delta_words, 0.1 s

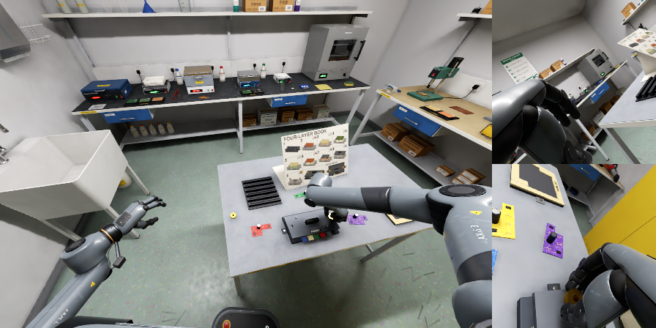R 390 695 367, 1 100 0, 90 0 -44, 17, tips 17 31 123, 25 63 124, 6 65 124, -13 42 56. L -342 580 322, 30 77 57, -35 64 -68, 46, tips 17 -15 123, 26 -78 125, 6 -78 125, -13 -40 67. Base. Head 3 45. Camera 751, 0 70 71, 100 0 0

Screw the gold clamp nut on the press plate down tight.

R right 1 down 1 ccw 1 close 13t500499500i500501500m500499500r500499500 L up 1 near 1 tipaway 0 open 1t500500500i500500500m500500500r500499500 B500500500 E499500
